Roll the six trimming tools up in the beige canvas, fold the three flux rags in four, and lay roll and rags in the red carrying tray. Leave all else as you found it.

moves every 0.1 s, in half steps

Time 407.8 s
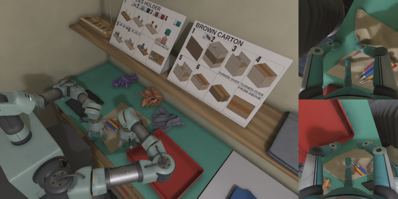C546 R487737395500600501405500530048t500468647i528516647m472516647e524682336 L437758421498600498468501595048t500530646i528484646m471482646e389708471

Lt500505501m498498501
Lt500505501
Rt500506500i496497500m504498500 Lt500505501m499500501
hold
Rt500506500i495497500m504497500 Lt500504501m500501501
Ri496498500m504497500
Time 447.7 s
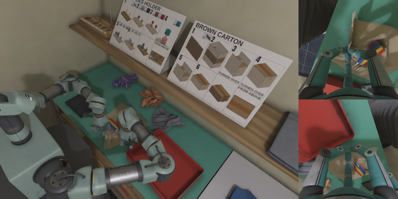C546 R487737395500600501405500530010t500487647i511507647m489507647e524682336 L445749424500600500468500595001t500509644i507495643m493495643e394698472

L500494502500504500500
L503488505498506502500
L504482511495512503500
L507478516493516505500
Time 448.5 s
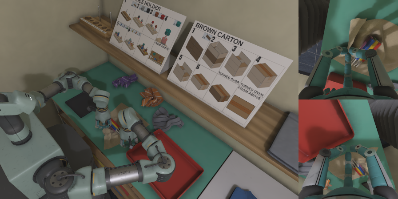C546 R487737395500600501405500530010t500487647i511507647m489507647e524682336 L447744429496600494482505598000t500509644i507495643m493495643e393694473

L509484524491520504500
L511484527493520505500
L511486527491520504500
L510486529491520504500
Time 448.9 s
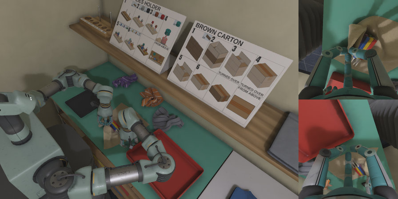C546 R487737395500600501405500530010t500487647i511507647m489507647e524682336 L449742433492599489493510599000t500509644i506495643m493495643e393690474

L512488529491520504500i469519469
L512490529491520502500
L511492525493518503500
L508494520493514503500
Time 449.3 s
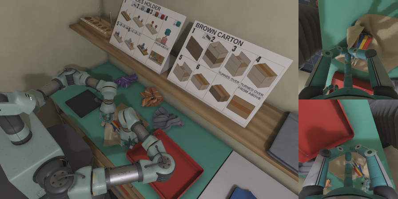C546 R487737395500600501405500530010t500487647i511507647m489507647e524682336 L451741438488598486504515599000t500509644i506495643m493495643e393687474

hold
hold
hold
hold
L501498504
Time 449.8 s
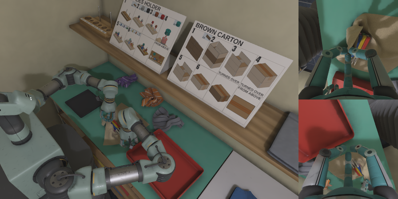C546 R487737395500600501405500530010t500487647i511507647m489507647e524682336 L451741439487598485506516598000t500509644i506495643m493495643e394687474

L506500509498500502500
L511502515495500503500
L514504519495500505500
L516506522495500505500
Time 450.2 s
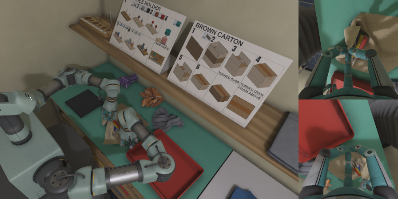C546 R487737395500600501405500530010t500487647i511507647m489507647e524682336 L453742441485597482506519598000t500509644i506495643m493495643e395686474

L516508522495500505500
L516508520495500503500
L516510520495500503500
L514510519
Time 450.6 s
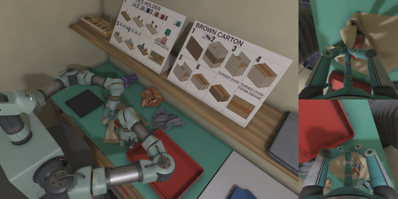C546 R487737395500600501405500530010t500487647i511507647m489507647e524682336 L456743445483596479505522597000t500509644i506495643m493495643e397686473

L513512517498500502500
L513514515498500502500
L513518515
L514520513
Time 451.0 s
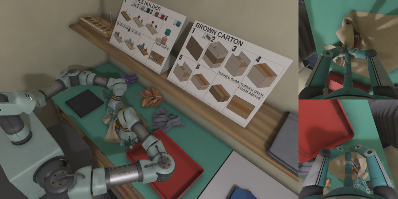C546 R487737395500600501405500530010t500487647i511507647m489507647e524682336 L459746448482596478505523597000t500509644i506495643m493495643e399687471

L512522513
L510524510500500502500
L510524510
L507520508
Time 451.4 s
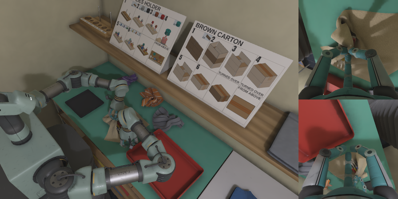C546 R487737395500600501405500530010t500487647i511507647m489507647e524682336 L461750449481596478505524597000t500509644i506495643m493495643e402689470

L505516507
hold
hold
L500502500
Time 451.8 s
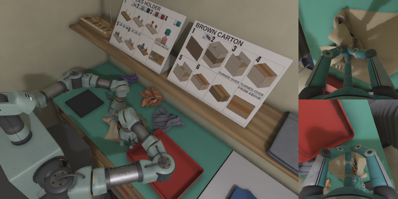C546 R487737395500600501405500530010t500487647i511507647m489507647e524682336 L461752450481596478505524597000t500508644i506495643m493495643e402690469

hold
hold
hold
hold
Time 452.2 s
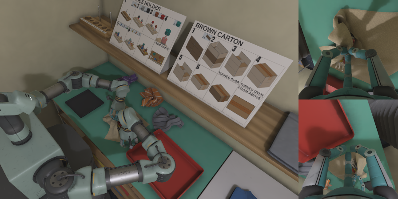C546 R487737395500600501405500530010t500487647i511507647m489507647e524682336 L462752450481596478505524597000t500508644i506495643m493495643e403690469

hold
hold
hold
L496500497498500500500t500474482i469519470m531519470
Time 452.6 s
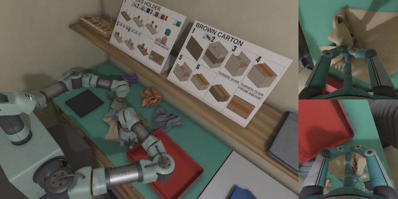C546 R487737395500600501405500530010t500487647i511507647m489507647e524682336 L462752450481596478505524597000t500508644i506495643m493495643e403690469

Lt500483488i478514480m523514480
Lt500500498i497503496m504503496
Lt500513503i512494503m489494503
Lt500515504i514492504m486492504
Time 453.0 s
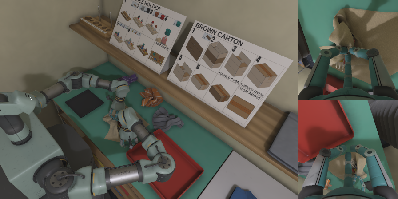C546 R487737395500600501405500530010t500487647i511507647m489507647e524682336 L462752450481595477505524597010t500514644i511494644m489493644e403690469

Lt500515504i515492504m484492504
Lt500512503i507496502m490495503
Lt500505501i502499501m493496502
Lt500498500i499500500m494497502
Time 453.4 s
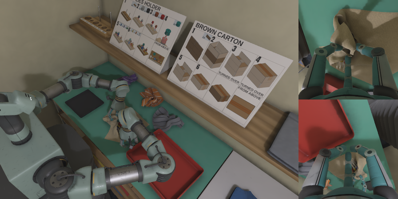C546 R487737395500600501405500530010t500487647i511507647m489507647e524682336 L461752450481595477505524597033t500527647i521488647m481488646e402690469

Lt500496499
Lm494498502
hold
Lm495499502
hold
Lm495500502
L498498500t500501500i501500500m494499502
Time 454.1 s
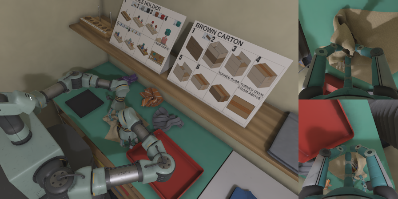C546 R487737395500600501405500530010t500487647i511507647m489507647e524682336 L461752450481595477505525597031t500523647i520488647m480488646e402690469

L500494500502500500500
L502486502502500498500t500503500i503499500m491498502
L502478502i502499500
L501472504505500497500t500504500i503498500m494498500
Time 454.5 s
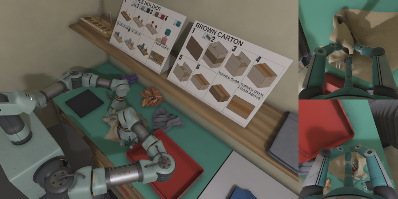C546 R487737395500600501405500530010t500487647i511507647m489507647e524682336 L462750451482596478505524597040t500526647i523487647m472486648e403689470

L499468504505500497500m501499499
L497468504505500495500t500504500i504497500m501499499
L495468503505500495500t500503500m502499499
L491470504508500493500t500505500i505497500m498498499
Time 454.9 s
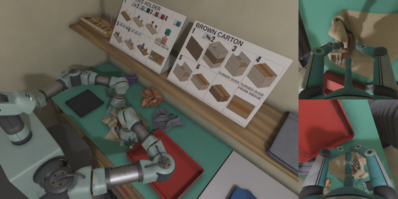C546 R487737395500600501405500530010t500487647i511507647m489507647e524682335 L462746452484597480506521598045t500530647i526485647m473485647e401686471

L483470505509500494500
L474472507510500492500t500505500i505498500m496497500
L465470511510500492500m497498500
L458470516512500490500t500505500i504498500m496497500
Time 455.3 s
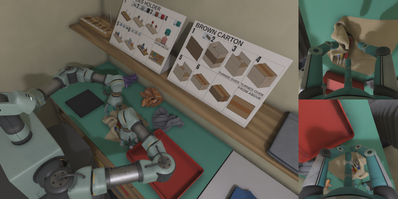C546 R487737395500600501405500530010t500487647i511507647m489507647e524682335 L458741453488598486506515599056t500536647i531482647m469482646e396683473

L449470518513500488500m497498500
L443472519515500487500t500505500i504497500m496498500
L437472519515500487500t500503500
L437476519515500487500t500503500i504498500m496498500
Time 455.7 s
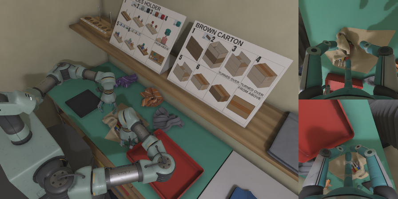C546 R487737395500600501405500530010t500487647i511507647m489507647e524682335 L450737457496600494507506600065t500541647i535480647m465480646e386681478

L443478517515500489500
L459484512m498499500
hold
L489494502502500498500
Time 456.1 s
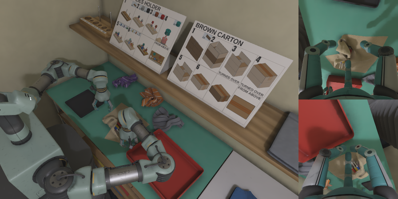C546 R487737395500600501405500530010t500487647i511507647m489507647e524682335 L443735459500600500507500600069t500542647i537479647m463479646e376679480

hold
L498498498
hold
Rt500499500i501501500m499500500 L498498498
R494498501 L496496501
R489498506500502500500t500496500i503502500m497502500 L493496505
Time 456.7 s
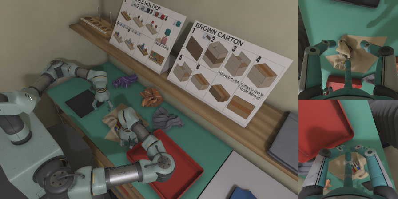C546 R487737395500600501405500530012t500486647i512507647m488507647e524682336 L443735459500600500507500600069t500542647i537479647m463479646e376679480

R480498510500506500500t500497500 L490494510
R472498515500508500500t500497500i503501500m497502500 L485492513
R468500518500508500500t500497500i503502500m496502500 L485492515
R467502522500508500500t500497500i503502500 L482492517
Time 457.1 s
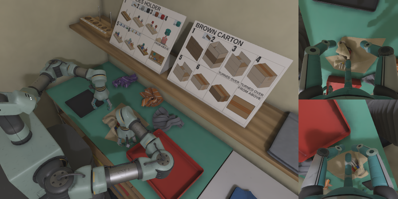C546 R483737397500600500406500533019t500482647i515509647m485509647e523683340 L441734462500600500507500600069t500542647i537479647m463479646e373679480

R465504521500508500500t500496500i504502500m496502500 L482492517
R465506521500510500500 L482492519
R463506521500510500500t500495500i505502500m496503500 L482492519
R463506523500510500500t500497500i503502500m497502500 L482492519
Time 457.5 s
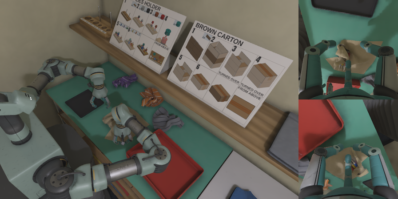C546 R478738401500600500407500537027t500478647i519511647m481511647e521685346 L439733464500600500507500600069t500542647i537479647m463479646e370678481

R462506525500510500500t500495500i505503500m495503500 L483492521
R462508525500510500500i503502500m497501500 L483494523
R460510524500510500500t500494500i505503500m495503500 L483494523
R460510524500510500500t500497500i503502500m497502500 L481494521
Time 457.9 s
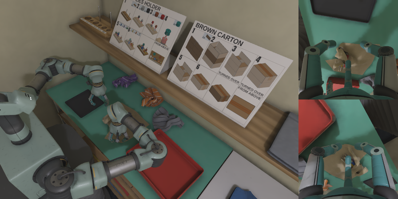C546 R472740405500600500410500543039t500472647i524514647m476514647e518687353 L436733469500600500507500600069t500542647i537479647m463479646e367677481

R460510524500510500500t500495500i505503500m495503500 L481494521
R458510524500510500500t500497500i503502500 L481496523
R456514526500510500500t500495500i505503500m495503500 L481498525
R451516531502512500500i503502500m497501500 L480498528
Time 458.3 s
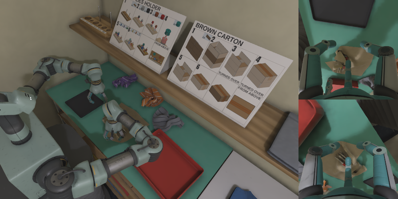C546 R465742410500600499412500548050t500467647i529516647m471517647e514689360 L433732473500600500507500600069t500542647i537479647m463479646e363677482

R448520534502514500500t500495500i505503500m495502500 L479498532
R444524535502514500500i503502500m497501500 L479496534
R446528534500514500500t500495500i505503500m495503500 L479496534
R451530531500512500500i502501500m497502500 L481496531
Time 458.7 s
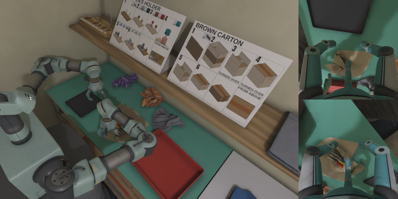C546 R456746416500600500416500555061t500462647i533519647m467519647e507693368 L430732479500600500507500600069t500542647i537479647m463479646e359676482

R463528523t500495500i504502500m496503500 L487496522
R477526514502506500500 L491498512
R489524506
R496524501
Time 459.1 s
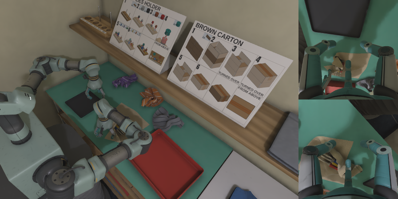C546 R451751419500600500419500558069t500457647i537521647m463521647e503697372 L428732482500600500507500600069t500542647i537479647m463479646e357676482

R498518498
R498512498 L500496498
R498506498
hold
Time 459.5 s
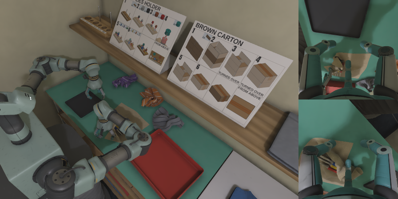C546 R451754420500600500419500558070t500457647i537521647m463521647e503699372 L428732482500600500507500600069t500542647i537479647m463479646e357676482

hold
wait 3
R501498496
R501498494 L501496496
hold
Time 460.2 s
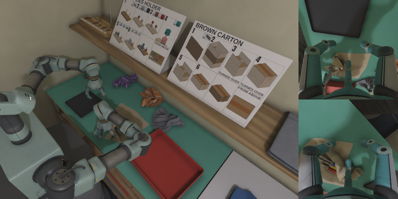C546 R451754419500600500419500558070t500457647i537521647m463521647e503700372 L428732482500600500507500600069t500542647i537479647m463479646e357676482

hold
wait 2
R504500499t500501500
R510502502i499499500m501499500
R513506505t500505499i494497499m506496499
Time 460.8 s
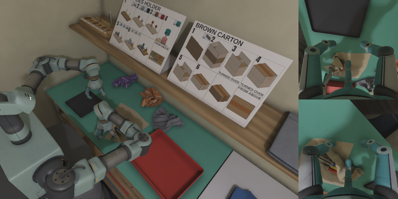C546 R452755419500600500419500558069t500457647i537521647m463521647e503700372 L428732482500600500507500600069t500542647i537479647m463479646e358676482

R515508505t500502500i498499500m502499500
R512510502t500505499i495497499m505497499
R508510502t500499500i501501500m499501500
R504510499t500499500
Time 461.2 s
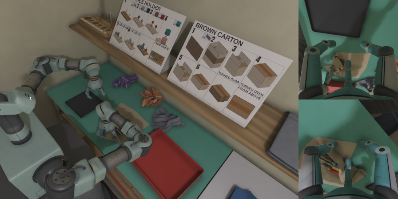C546 R454756420500600500419500558060t500462646i533519646m467519646e503700371 L428732482500600500507500600069t500542647i537479647m463479646e358676482

R502510498
R500508498
R500506498
hold
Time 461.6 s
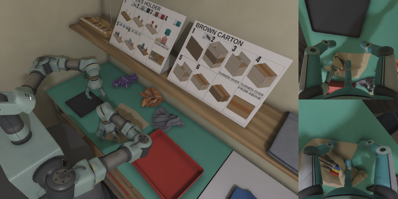C546 R454758421500600500419500558064t500460646i534520646m466520647e503702370 L428732482500600500507500600069t500542647i537479647m463479646e358676482

hold
Rm499500500
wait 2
Rm499501500
Rm500500501
Rt500507499i491495499m509495499
Rt500514497i483490495m517490495
Rt500519495i477487492m523486491
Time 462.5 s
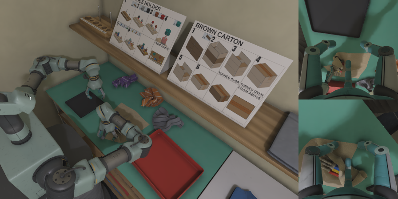C546 R454758421500600500419500558055t500464646i530518646m469518646e503702370 L428732482500600500507500600069t500542647i537479647m463479646e358676482

R500498498t500498501i503501501m498501501
Rt500491503i511506504m489507504
hold
hold
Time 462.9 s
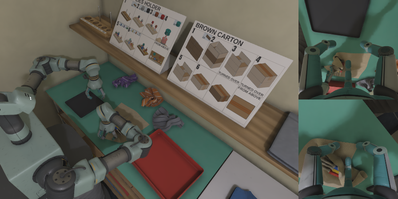C546 R454758421500600500419500558050t500466646i528516646m472516646e503702370 L428732482500600500507500600069t500542647i537479647m463479646e358676482

Rt500499501i500500501m499500501
R502498498t500505499i493496499m506496499
Rt500511497i486492496m514492496
Rt500515495i482490493m518489493
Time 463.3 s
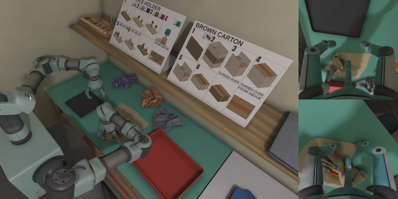C546 R454758421500600500419500558039t500471645i523513645m477514645e503702370 L428732482500600500507500600069t500542647i537479647m463479646e358676482

Rt500496502i505503502m495503502
Rt500493503i509505504m491505504
Rt500493503
Ri502501501m498501501
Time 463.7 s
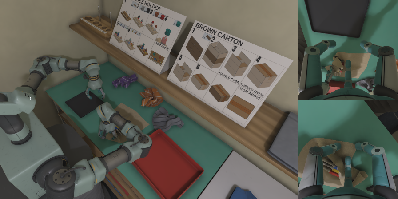C546 R454758421500600500419500558042t500471646i525514646m475514646e503702370 L428732482500600500507500600069t500542647i537479647m463479646e358676482

Rt500504499i494496498m506497498
Rt500509497i487492495m512493496
Rt500513495i483490492m516491493
R500498498t500512496i485491493m515491493
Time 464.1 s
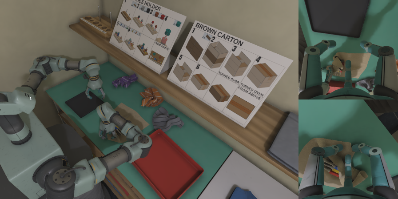C546 R454759421500600500419500558020t500479643i514508642m486508642e503702370 L428732482500600500507500600069t500542647i537479647m463479646e358676482

Rt500510497i489494495m512493495
R502498498t500494505i511507507m490506507
Ri513509508m487508508
Ri513508506m487508506
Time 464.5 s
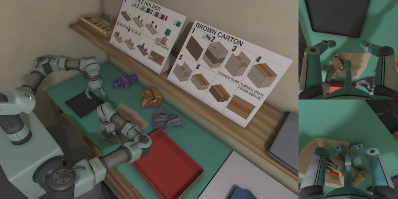C546 R455759421500600500419500558021t500480646i515509645m485509645e503702370 L428732482500600500507500600069t500542647i537479647m463479646e358676482

Ri505503502m495503502
Rt500497501m497502501
Rt500497501
Rm497502501
Rt500497501i499500500
hold
Rt500496501
R502498498
R504498499
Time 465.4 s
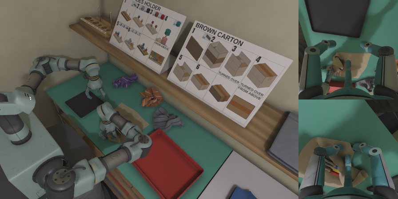C546 R455758421500600500419500558030t500477647i520512647m480512647e503702370 L428732482500600500507500600069t500542647i537479647m463479646e358676482

R508498502
R510500502t500498500
R510500502
R510500502
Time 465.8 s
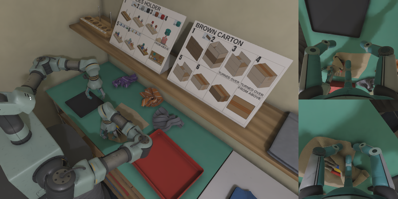C546 R456758421500600500419500558031t500476647i520512647m481513647e504701370 L428732482500600500507500600069t500542647i537479647m463479646e358676482

R510498502
R510498502
R510498502t500500501m497499501
R508498502
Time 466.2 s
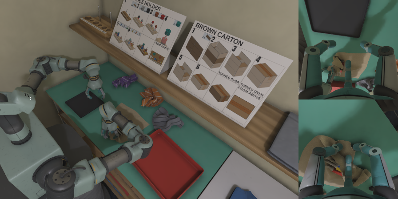C546 R458758422500600500419500558031t500476647i520512647m480512647e504701370 L428732482500600500507500600069t500542647i537479647m463479646e358676482

R508498502t500501500
hold
Rm498500500
hold
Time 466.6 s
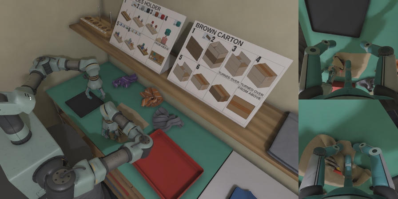C546 R458758423500600500419500558031t500477647i520512647m479512647e504701369 L428732482500600500507500600069t500542647i537479647m463479646e358676482

hold
hold
R498496498m499499500
R498490498
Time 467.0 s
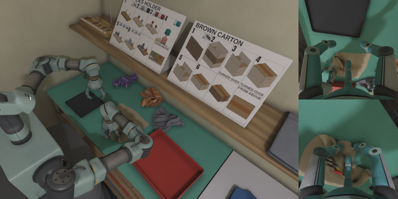C546 R458758423500600500419500558031t500477647i520512647m479511647e504701369 L428732482500600500507500600069t500542647i537479647m463479646e358676482

R498484498
R496478497m501500500
R497476495
R497474495t500497500i503501500m499502500
